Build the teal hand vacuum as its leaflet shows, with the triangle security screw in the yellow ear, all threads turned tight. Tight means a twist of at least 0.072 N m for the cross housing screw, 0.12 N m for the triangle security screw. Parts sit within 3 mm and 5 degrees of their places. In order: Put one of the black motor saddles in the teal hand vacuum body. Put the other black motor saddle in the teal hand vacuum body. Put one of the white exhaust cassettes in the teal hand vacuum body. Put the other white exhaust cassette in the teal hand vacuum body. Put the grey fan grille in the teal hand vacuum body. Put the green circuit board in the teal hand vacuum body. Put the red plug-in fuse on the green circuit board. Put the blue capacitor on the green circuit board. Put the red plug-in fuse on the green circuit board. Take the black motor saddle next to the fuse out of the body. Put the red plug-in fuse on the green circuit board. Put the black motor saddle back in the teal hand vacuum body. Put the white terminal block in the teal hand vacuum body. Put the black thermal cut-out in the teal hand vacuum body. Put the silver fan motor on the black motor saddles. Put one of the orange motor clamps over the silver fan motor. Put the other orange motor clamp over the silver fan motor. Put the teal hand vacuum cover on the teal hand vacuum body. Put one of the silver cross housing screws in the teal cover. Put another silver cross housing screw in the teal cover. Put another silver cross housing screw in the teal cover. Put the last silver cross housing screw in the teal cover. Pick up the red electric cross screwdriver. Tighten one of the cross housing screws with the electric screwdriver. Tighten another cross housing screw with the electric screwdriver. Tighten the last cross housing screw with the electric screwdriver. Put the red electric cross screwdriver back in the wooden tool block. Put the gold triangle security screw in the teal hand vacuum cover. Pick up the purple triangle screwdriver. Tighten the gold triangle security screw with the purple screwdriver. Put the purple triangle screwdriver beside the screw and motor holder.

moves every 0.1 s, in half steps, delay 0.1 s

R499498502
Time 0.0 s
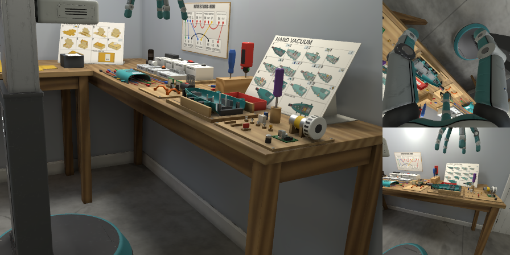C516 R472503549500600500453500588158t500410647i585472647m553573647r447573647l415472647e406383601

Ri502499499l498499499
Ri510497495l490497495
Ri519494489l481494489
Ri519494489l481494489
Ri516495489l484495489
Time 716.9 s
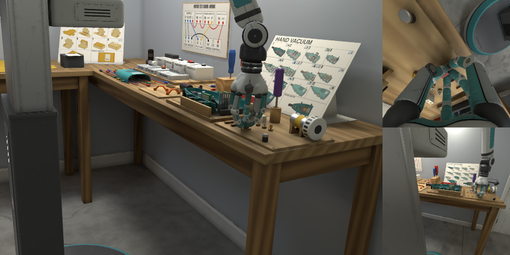C516 R542577535497600500455499589006t500494645i522493645m508511645r493513645l489495644e494426543

R497496501
R497496501
R497494498
R496496495
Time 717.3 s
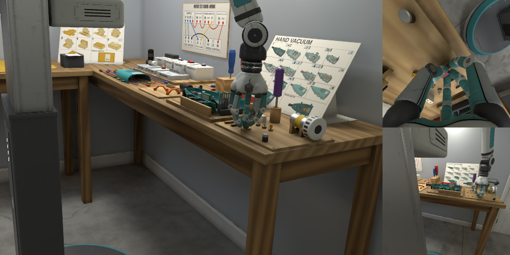C516 R542577534497600500455499589007t500494645i523493645m508511645r493513645l489495644e494425543

hold
R498502499
R498504499
R497506501
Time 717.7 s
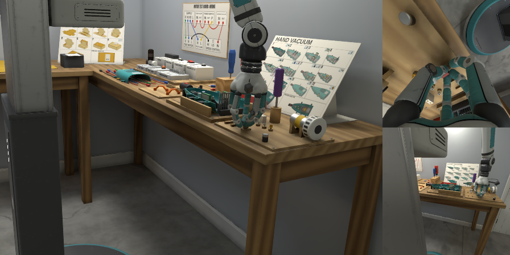C516 R542577534497600500455499589007t500494645i523493645m508511645r493513645l489495644e494426542

R497504501
R497504501
R497504501
hold
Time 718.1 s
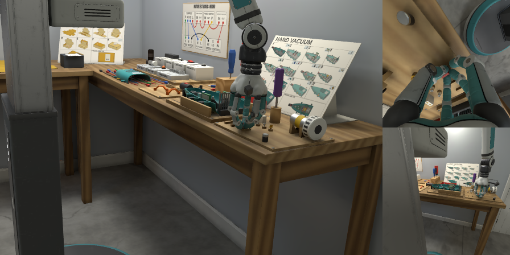C516 R542578534497600500455499589007t500494645i523493645m508511645r493513646l489495644e494427542

R497500501
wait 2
Rt500502499i501499500m499498499r500498499l505502497
Rt500499500i500499500m500499500r501500500l499500500
R498498499i501500500m500501500r500501500
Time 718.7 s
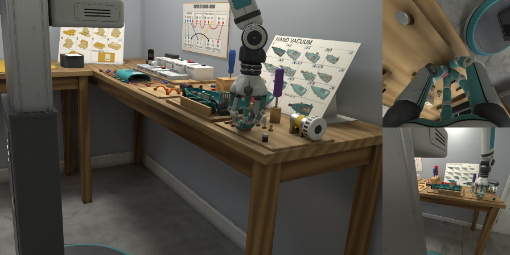C516 R542578534497600500455499589007t500494645i523492645m508511645r493513645l488494645e494427542

Rt500499500i501500500m501501500r499501500l498500500
Rt500499500i502500500r499501500
Rm501501500r498501500l499501500
R497498501t500495500i505499500m503504500r496504500l496499500
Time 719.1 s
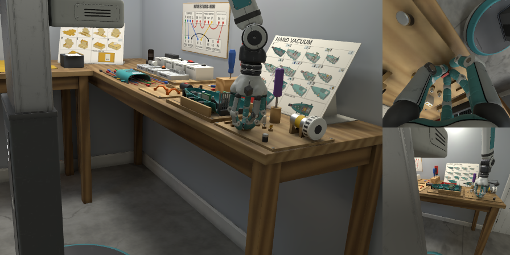C516 R542578534497600500455498589010t500492645i524492645m509512645r493514645l486494645e494427542

Rt500487501i509497501m505508501r492508501l491498501
Rt500485501m505507501r492508501
Rr495504501l494499501
Ri502499501r499500501l496500502
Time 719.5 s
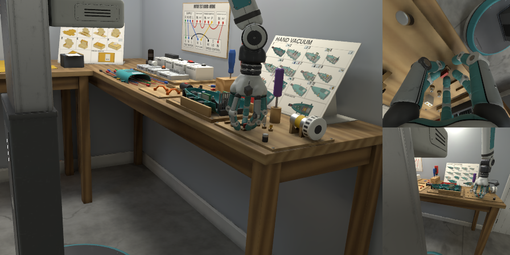C516 R542578534497600500455499589032t500478646i532490646m514519646r485522646l479492645e494427542

Rt500498500i499500500r501498500
Rr501498500l497500501
R497496501i497501500l496500501
R499492502i497501500
R503490507499496497500i497501500l498500501
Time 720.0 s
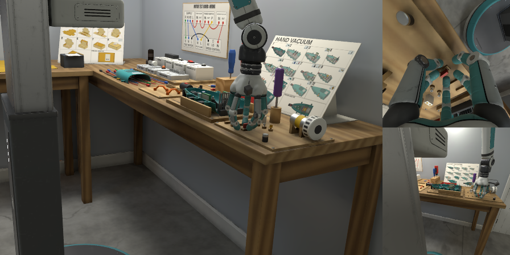C516 R542578534497600500455499589032t500477646i531490646m514520646r486520646l476493646e494426542

R504492509500490493500i497501500l501500500
R502494508i497501500l502500500
Ri497501500
Ri497501500
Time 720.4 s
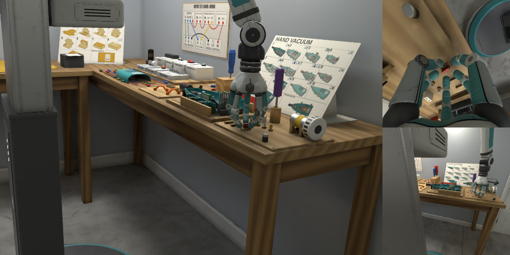C516 R543577536500600500451500587032t500477646i527491646m514520646r486520646l477493647e494425543

Ri497501500
Ri497501500
Ri497501500
Rt500503500i503499499m498498500r501498500l497499499
Ri503499499
hold
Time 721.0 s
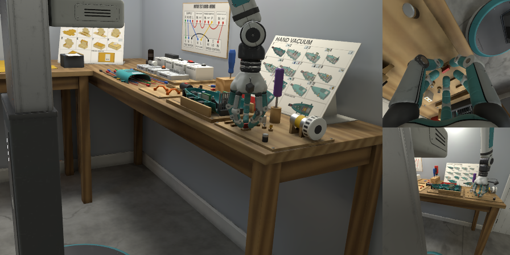C516 R543577536500600500451500587030t500478646i525492646m514519647r486519647l476492646e494425543

Ri504499500m498498500r502498500l497499499
Ri504499501m499498500l497499500
Ri504499501r501499500l496499500
Ri504499501l496498501
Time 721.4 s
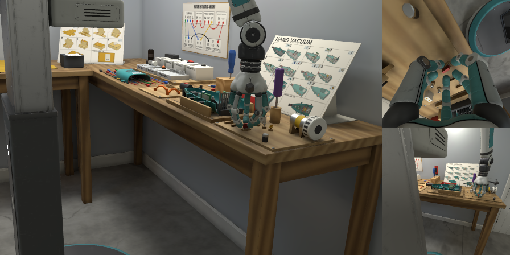C516 R543577536500600500451500587026t500479646i529491646m512517647r488517647l473491645e494425543

Ri504499501l496498501
Ri504499500l496498501
Ri503499500l496499500
Rl496499500
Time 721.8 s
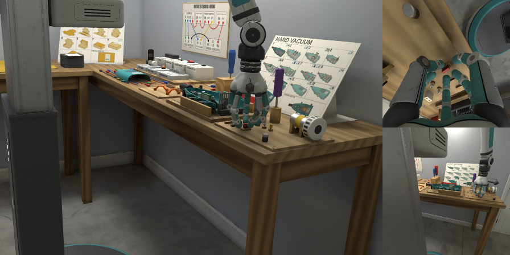C516 R543577536500600500451500587025t500479646i533489647m512516647r488517647l468489646e494425543

hold
hold
R498498499500492500500
R498498499500488500500
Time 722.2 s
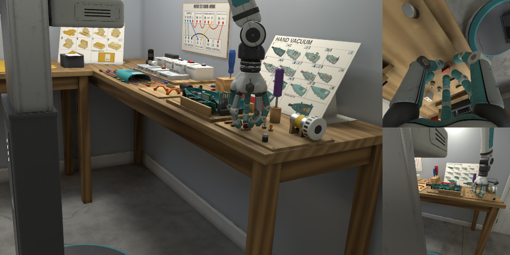C516 R543577536500600500451500587025t500479646i535489646m512516647r488517647l465489646e494425543

R498500499500492500500
hold
R498498499
hold
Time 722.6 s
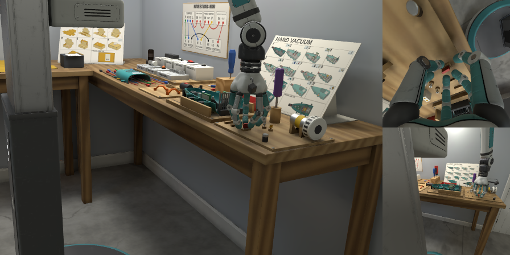C516 R543577535500600500446500584025t500479646i535489647m512516647r488517647l465489646e494425543

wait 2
Rt500504500m498498500r501498500
hold
Rt500504500
Rt500504500m498498500r502498500
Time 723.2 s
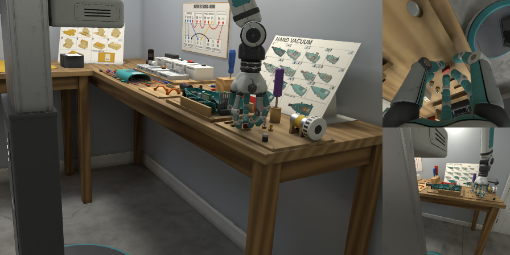C516 R543577535500600500446500584020t500483646i535489647m510515647r489515647l465489646e494425543

Rt500504500m499498500r502498500
Rt500504500m499498500
Rt500504500m499498500r501498500
Rt500504500m498498500r501498500
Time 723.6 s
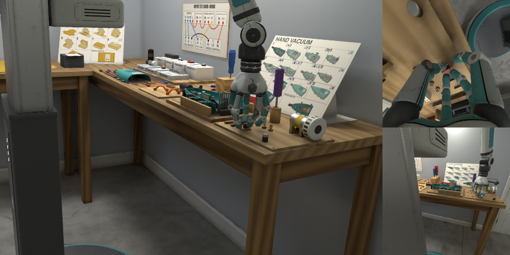C516 R543577535500600500446500584014t500488646i535489647m509513647r491513647l465489646e494425543

Rt500504500m498498500r501498500
Rt500504499m498498500r502498500
Rt500502500m499498500r502498500
Rt500502500m499497500r502498500
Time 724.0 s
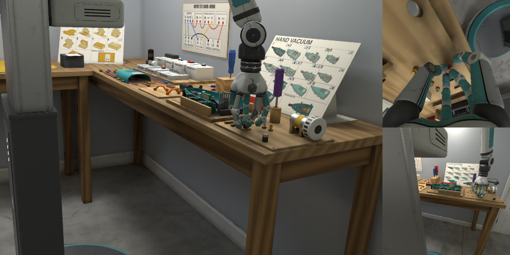C516 R543577535500600500446500584009t500491646i535489647m508511647r492512647l465489646e494425543

Rt500504499r501498500
Rt500505499r501497500
Rm499497500
Rt500503499
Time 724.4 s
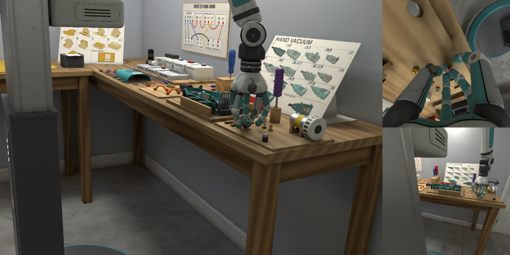C516 R543577535500600500446500584007t500492647i535489647m508511648r492511648l465489646e494425543

hold
Rt500501498m499496499r500496499
hold
hold
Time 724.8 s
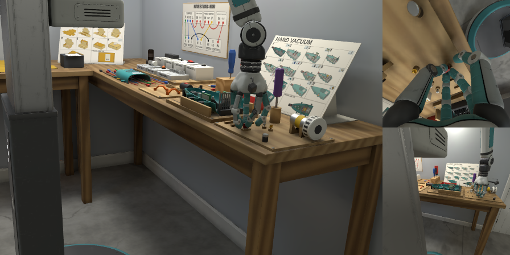C516 R543577535500600500446500584007t500491647i535489647m507510649r492510648l465489646e494425543

hold
Rt500502499m496496497r505496498
R498500499t500503499m494493495r507493496
Rt500505498m492491493r510491494
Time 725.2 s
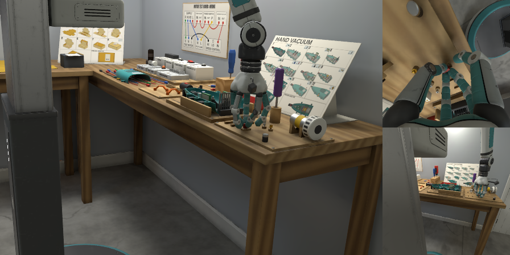C516 R543577535500600500446500584005t500490647i535489647m507509648r493509648l465489646e494425543

Rt500507498m491489492r511489493
Rt500509496m493493495r506494496
Rt500512494m496497498r502498498
Rt500514491m498499499r501499498
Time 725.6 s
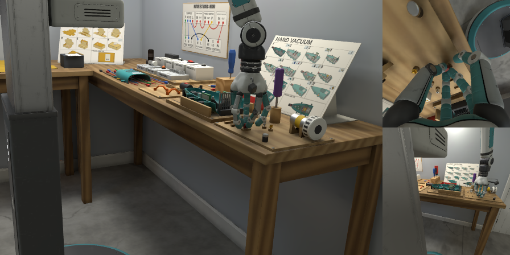C516 R543577535500600500446500584004t500490648i535489647m507508648r494508648l465489646e494425543

Rt500515490r502498497
Rt500514489m496495496r504494495
Rt500514488m494490493r506490493
Rt500511490m493487491r507485490
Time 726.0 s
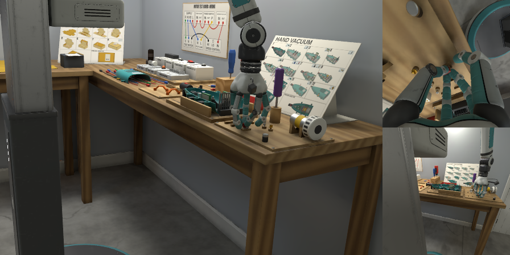C516 R543577535500600500446500584005t500495644i535489647m506512649r494512648l465489646e494425543

Rt500509494m494487492
Rt500508497r507486491
Rt500508499
Rt500508499r508488492
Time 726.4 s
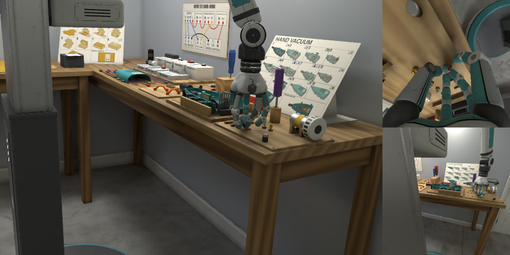C516 R543577535500600500446500584004t500493646i535489647m506510647r494509647l465489646e494425543

hold
hold
hold
hold
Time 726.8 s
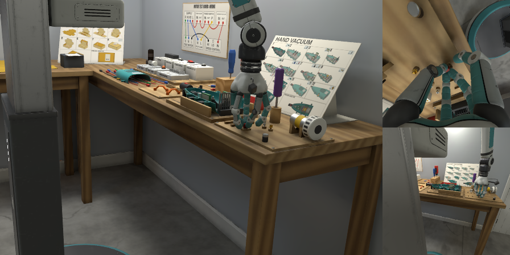C516 R543577535500600500446500584004t500491649i535489647m506509647r494508647l465489646e494425543

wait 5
R497500501
R497502501
hold
R497502501
hold
R497502501
hold
hold
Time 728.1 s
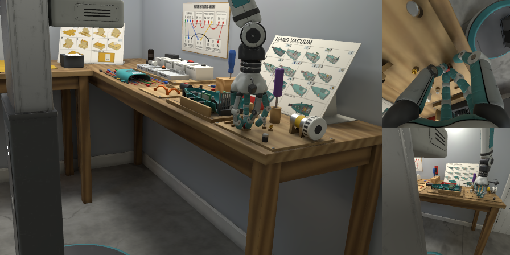C516 R543577535500600500446500584004t500491649i535489647m506508647r494508646l465489646e494425543

Rt500504498i497501500m499500500r500501500l502501500
Ri495501500l504501500
hold
Ri495501500l504501500
Ri495502500l504502500
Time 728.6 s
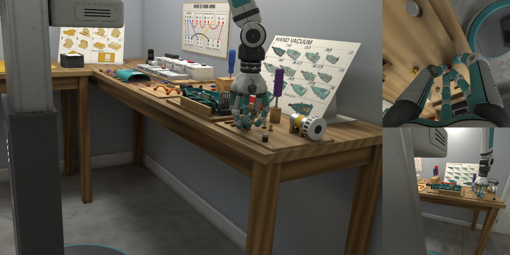C516 R543577535500600500446500584006t500492648i530490647m507510648r493510647l468489646e494426543

Rl504502500
Ri495502500l504502500
Ri495502500l504501500
Ri495501500l504501500
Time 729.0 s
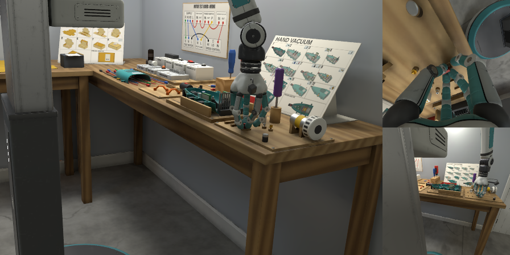C516 R543577535500600500446500584006t500492648i526492647m507510648r493510647l473491646e494426543

Ri495502500l504501500
Ri495502500l504501500
Ri495502500l504501500
Ri495502500l504501500
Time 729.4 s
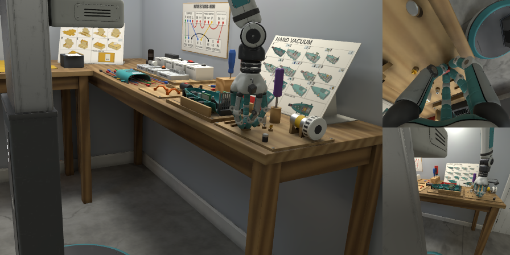C516 R543577535500600500446500584006t500492648i520494647m507510648r493510647l477492646e494426543

Ri495501500l504501500
Ri495501500l504502500
Ri494502500l504502500
Ri494502499l505502500
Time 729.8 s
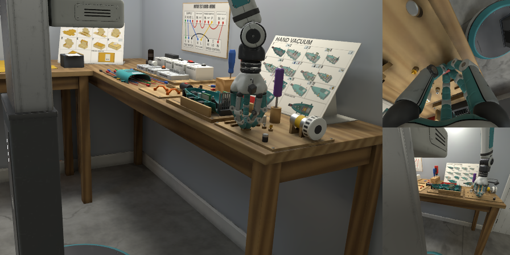C516 R543577535500600500446500584006t500492648i515495647m507510648r493510647l481494647e494426543

Ri499500499l505501500
Rt500508496i492503495m495492495r504493496l506502497
Rt500516490i481506487m489483487r511484488l516505489
Rt500523484i471509479m483475478r517476479l525508481
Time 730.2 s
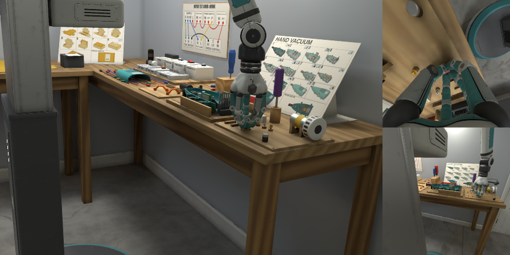C516 R543577535500600500446500584005t500492648i514496647m506510648r493510647l483495647e494426543

Rt500524483i470509478m482473476r518475477l527509480
Rt500521486i474508481m484475479r516477480l522509484
Rt500522485i473509480m484473477r517475478l520512485
Rl520513485
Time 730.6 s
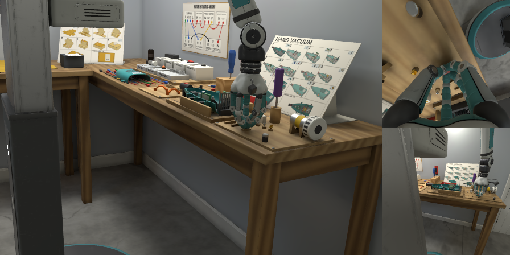C516 R543578535500600500446500584003t500494647i512496646m505510647r494510647l487493644e494426543

hold
Rl519514485
Rt500512493i485505491m491485490r510486490l510507493
Rt500499500i499500500m500499500r500499500l501500500
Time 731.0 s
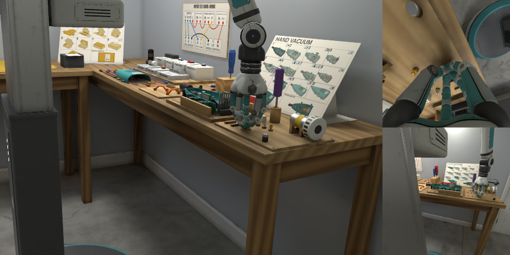C516 R543578535500600500446500584003t500494647i512496646m505510647r494510647l487493644e494426543

Ri501500500m500501500r499500500l499500500
Rr500500499l499500500
Rt500500499i500500499m500500499r500500499l499501499
Rt500499499i500500499m500500499r500500499
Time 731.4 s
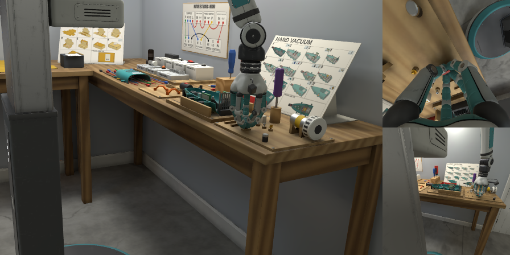C516 R543577535500600500446500584008t500492648i514495647m506512648r492511647l486492645e494426543

Rt500495499i504499499m502503499r498503499l495499499
Rt500487499i509497499m505505499r496505499l489499500
Rt500486500i510497500r495506500l485498502
Rt500491500i506498500m504503500r497504500l490499502
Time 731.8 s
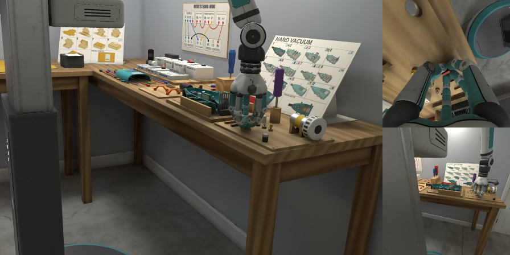C516 R543578535500600500446500584018t500484646i519494646m509515646r490514646l480492644e494426543

Rt500498501i501500501r499501501l496500502
Rt500501500i498501501l501501501
Ri497501500m501500500l503501500
Ri497501500l503501500
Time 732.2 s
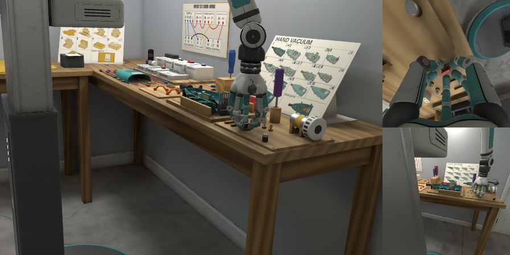C516 R543578535500600500446500584025t500479647i522493647m511517647r488517647l473491647e494426543

Rl503501500
Rl503501500
Rl503501500
Rl503501500
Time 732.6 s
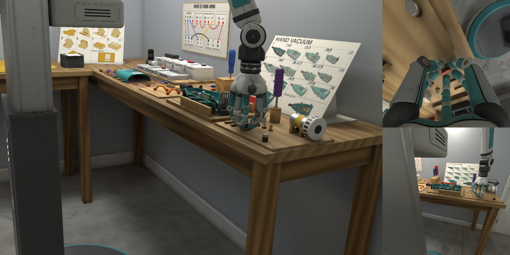C516 R543578535500600500446500584025t500480646i520494647m512517647r488516647l476492647e494426543

Rl503501500
Rl503501500
hold
hold
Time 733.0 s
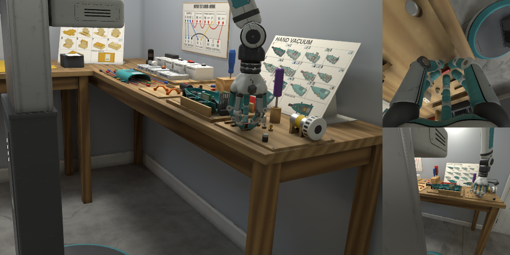C516 R543578535500600500446500584025t500480646i520494647m512517647r488516647l480493647e494426543

R498494499
R499490497
R499490497
hold
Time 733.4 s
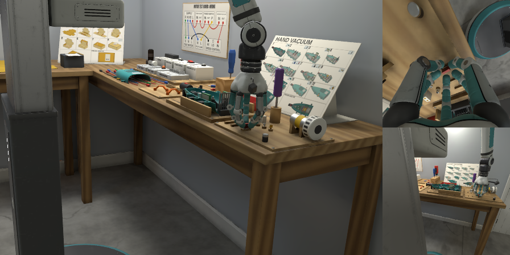C516 R543576535500600500446500584025t500480646i520494647m512517647r488516647l480494647e493425543

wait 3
Rt500503500i497501500m498497500r502496499l503501500
Rt500505500i495501500m497496500r503495499l505502500
Rr503495500
Rt500505500i495502500m497496500r503496500l505502500
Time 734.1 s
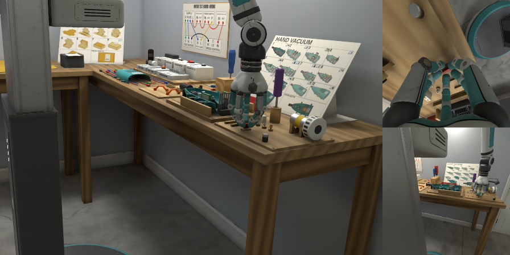C516 R543576535500600500446500584017t500484647i516495647m510514647r491513647l484495647e493425543

Rt500505500i495502500m497496500r503496500l505502500
Rt500505500i497501500m497496500r501500500l500500499
Rt500505500i500500499m500499499r500500499l500500499
Rt500505500m500500499
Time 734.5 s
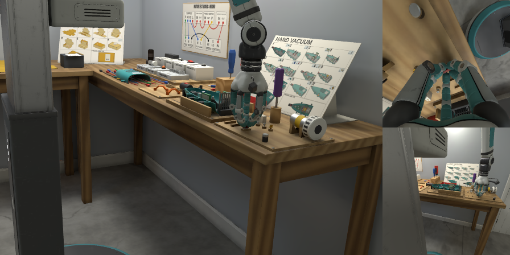C516 R543576535500600500446500584011t500489647i514495648m508512648r492512647l484494647e493425543

Rt500505500
R497498501501498498500t500505500
R497498501t500502498i495502498m497495498r502496498l505502498
R498498499500500500500t500506495i488504494m493489493r507490494l512504493
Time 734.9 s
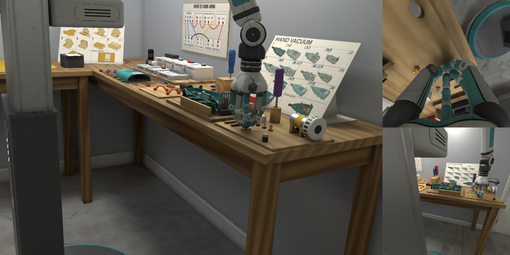C516 R543576535500600500446500584009t500493647i515495647m508513647r492512647l484495647e493425543

Rt500511492i483506490m489484488r511485489l518506489
Rt500511492i483506489m490484488r511485489
Rm491486490r509486490l516507490
hold
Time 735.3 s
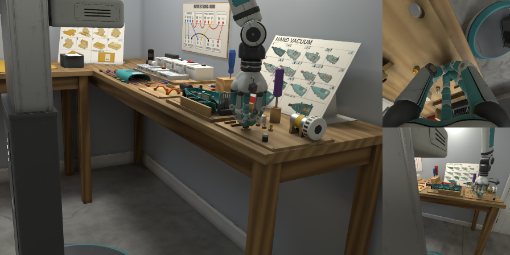C516 R543576535500600500446500584000t500496644i511496645m506509644r494508645l488495645e493424543

Rt500507495i486505491l514505491
Rt500508495i485505491
hold
Rt500510494i483506489m490485489r510486489l517506489
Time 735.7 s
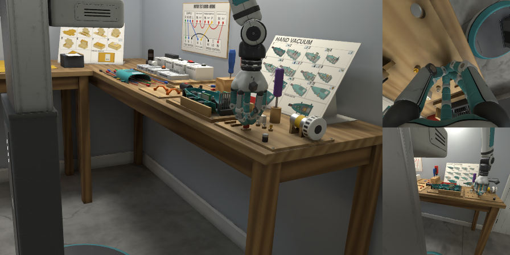C516 R543576535500600500446500584000t500497644i511496645m506508645r494508645l488495645e493424543

R496506500t500510493i481506488m489485488r511485488l518507488
R496508500t500511493i480506487m488484487r511484487l519507487
Rt500512492i479507486m488483486r512483486l520508486
R496510500i479507485m487482485r513483485l521508485
R496512500t500513491i478507484m487481484r513482484l522508484
Rt500513490i477508483m486480483r514481483l523508483
R494514501t500514490i476508482m486480482r514480482l524509482
R494516501t500515489i475508481m485479481r515479481l525509481
Ri474509480m485478480r515479480l526510480
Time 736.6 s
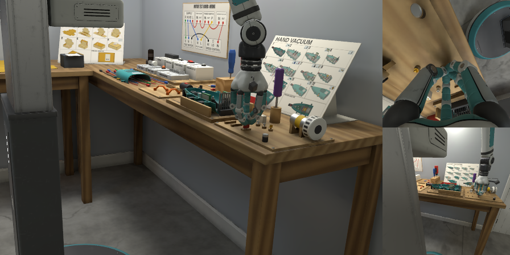C516 R543576535500600500446500584000t500497643i511496645m506508644r494508645l488495645e493424543

Rt500516488i473509479m484477479r516478479l527510479
Rt500517487i472509478m484477478r516477478l528510478
Ri471509477m483476477r517477477l528510477
Rt500518486i470510476m483475476r517476476l529511476
Rt500518485i470510474m482475474r518475474l530511474
R494518501t500519484i469510473m482474473l531511473
R493522500i468511472m481473472r519474472l532512472
R493524500t500520483i467511471m481473471r519473471l532512471
R493528500t500521482i467511470m480472470r520473470l533512470
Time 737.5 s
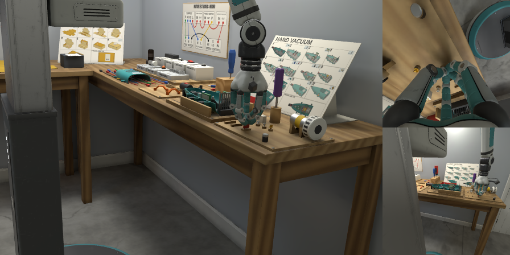C516 R543576535501600500446501584000t500498643i511496645m505508644r494508644l488495645e493425543

R493530500i466511469m480471469r520472469l534512469
Rt500522481i465511468m480471468r521471468l535512468
Ri464512467m479470467r521471467l535513467
Rt500523479i464512465m479470465r521470465l536513465
Rt500524479i463512464m478469464r522470464l537513464
Rt500524478i463512463m478469463r522469463l537513463
Rt500525477i462512462m478468462r523469462l538514462
R492532502i461513461m477468461r523468461l538514461
R490534501t500526476i461513460m477467460r523468460l539514460
R490538501t500526475i460513458m477467458r524467458l540514458
